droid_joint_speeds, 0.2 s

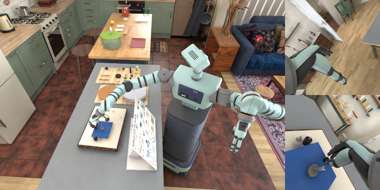R joints 62 61 -34 68 69 -97 85, 646 -473 87, -2 -2 -100, 73 -68 0, 10, tips 13 27 105, 20 51 106, 6 48 106. L joints 114 89 -62 99 129 -118 87, 496 332 391, 0 0 -100, -98 -20 0, 81, tips 13 10 103, 18 -89 104, 3 -90 105. Torso joints 211. Base. Camera 1102 222 1089, -62 -40 -68, -55 84 1

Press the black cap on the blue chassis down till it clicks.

[-0.02, -0.01, -0.01, 0.02, -0.02, 0.02, 0.02, 1.00, 0.000, 0.026, -0.001, 0.000, -0.029, 0.000, 0.000, -0.021, 0.001, 0.00, 0.00, 0.00, 0.00, 0.00, 0.00, 0.00, 0.00, 0.000, 0.000, 0.000, 0.000, 0.000, 0.000, 0.000, 0.000, 0.000, 0.000, 0.000, 0.000, 0.00]
